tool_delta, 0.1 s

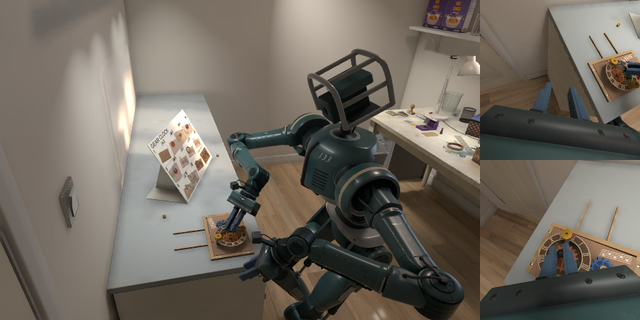R -18 762 879, -48 71 -51, -75 -2 67, 13. L 32 722 644, -64 74 21, 31 0 95, 32. Base. Camera 836, 1 49 87, 100 -2 0

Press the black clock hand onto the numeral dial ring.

R492498506500500500488 L500500500 B500500500
